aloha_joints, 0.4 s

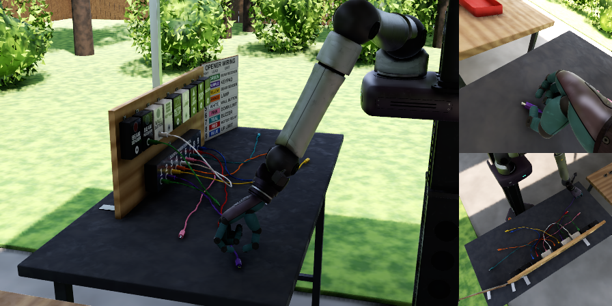R joints -72 79 -20 83 -3 -20 63, 381 512 27, -13 32 -94, 93 38 0, 8, tips 18 31 106, 18 63 107, 7 43 74, -10 40 66, -22 39 60. Torso joints 903. Base. Camera 82 1642 645, 26 -92 -31, -96 -27 0
[-1.261, 1.386, -0.346, 1.453, -0.060, -0.349, 1.108, 0.08, 0.018, 0.031, 0.106, 0.018, 0.063, 0.107, 0.007, 0.043, 0.074, -0.010, 0.040, 0.066, -0.022, 0.039, 0.060, 0.903, 0.000, 0.000, 0.000]

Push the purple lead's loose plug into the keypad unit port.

[-1.257, 1.422, -0.345, 1.424, -0.049, -0.354, 1.106, 0.11, 0.018, 0.029, 0.106, 0.018, 0.065, 0.107, 0.007, 0.043, 0.074, -0.010, 0.040, 0.066, -0.021, 0.039, 0.060, 0.903, 0.000, 0.000, 0.000]
